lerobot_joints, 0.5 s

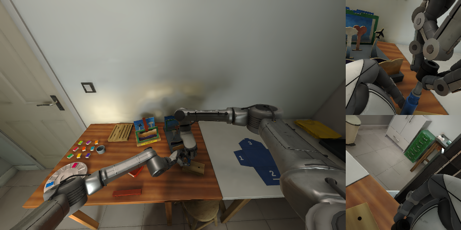R joints 69 48 -74 101 112 -99 -117, 520 -193 156, 0 0 -100, -100 -6 0, 13, tips 16 35 133, 26 64 135, 7 64 134, -11 46 60. L joints 45 22 -66 85 -143 24 -101, 522 -191 73, -20 -76 -62, -97 26 0, 3, tips 17 -38 133, 17 -65 134, 7 -48 68, -11 -46 60. Torso joints 792. Base. Camera 143 -18 726, 79 -16 -59, -19 -98 0
{"right_j1.pos": 68.7, "right_j2.pos": 47.8, "right_j3.pos": -74.2, "right_j4.pos": 100.9, "right_j5.pos": 112.3, "right_j6.pos": -98.6, "right_j7.pos": -116.7, "right_grip.pos": 13, "right_thumb_x.pos": 16.0, "right_thumb_y.pos": 34.5, "right_thumb_z.pos": 133.5, "right_index_x.pos": 25.6, "right_index_y.pos": 64.3, "right_index_z.pos": 134.9, "right_middle_x.pos": 7.0, "right_middle_y.pos": 63.8, "right_middle_z.pos": 134.4, "right_ring_x.pos": -11.1, "right_ring_y.pos": 46.4, "right_ring_z.pos": 60.0, "left_j1.pos": 45.0, "left_j2.pos": 21.7, "left_j3.pos": -66.4, "left_j4.pos": 85.3, "left_j5.pos": -142.9, "left_j6.pos": 24.0, "left_j7.pos": -101.0, "left_grip.pos": 3, "left_thumb_x.pos": 16.6, "left_thumb_y.pos": -37.8, "left_thumb_z.pos": 132.7, "left_index_x.pos": 16.9, "left_index_y.pos": -65.4, "left_index_z.pos": 134.0, "left_middle_x.pos": 6.9, "left_middle_y.pos": -48.3, "left_middle_z.pos": 68.0, "left_ring_x.pos": -10.8, "left_ring_y.pos": -45.9, "left_ring_z.pos": 60.4, "t1.pos": 792.1, "forward.pos": 0.0, "left.pos": 0.0, "turn_left.pos": 0.0}

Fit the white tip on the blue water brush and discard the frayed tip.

{"right_j1.pos": 66.5, "right_j2.pos": 46.2, "right_j3.pos": -75.2, "right_j4.pos": 98.9, "right_j5.pos": 109.5, "right_j6.pos": -97.5, "right_j7.pos": -118.2, "right_grip.pos": 0, "right_thumb_x.pos": 18.0, "right_thumb_y.pos": 59.0, "right_thumb_z.pos": 125.2, "right_index_x.pos": 23.0, "right_index_y.pos": 51.6, "right_index_z.pos": 130.9, "right_middle_x.pos": 6.2, "right_middle_y.pos": 52.8, "right_middle_z.pos": 129.6, "right_ring_x.pos": -11.0, "right_ring_y.pos": 46.4, "right_ring_z.pos": 59.9, "left_j1.pos": 45.1, "left_j2.pos": 21.8, "left_j3.pos": -66.5, "left_j4.pos": 85.2, "left_j5.pos": -142.7, "left_j6.pos": 24.0, "left_j7.pos": -101.0, "left_grip.pos": 0, "left_thumb_x.pos": 20.6, "left_thumb_y.pos": -74.6, "left_thumb_z.pos": 113.7, "left_index_x.pos": 24.0, "left_index_y.pos": -29.0, "left_index_z.pos": 113.9, "left_middle_x.pos": 6.8, "left_middle_y.pos": -48.4, "left_middle_z.pos": 67.8, "left_ring_x.pos": -11.6, "left_ring_y.pos": -47.0, "left_ring_z.pos": 60.2, "t1.pos": 791.9, "forward.pos": 0.1, "left.pos": 0.1, "turn_left.pos": 0.0}
